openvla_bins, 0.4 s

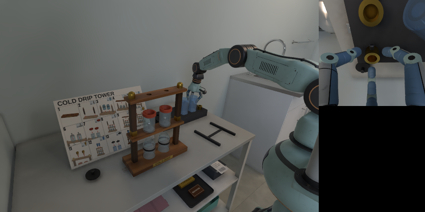R 236 -36 1253, -10 85 52, -99 -6 -10, 48, tips 0 -32 147, 28 16 147, -28 16 147. Base. Camera 568, 3 -91 -42

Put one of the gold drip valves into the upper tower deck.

128 133 130 128 124 126 67 128 132 128 125 127 128 132 127 128 128 128 128
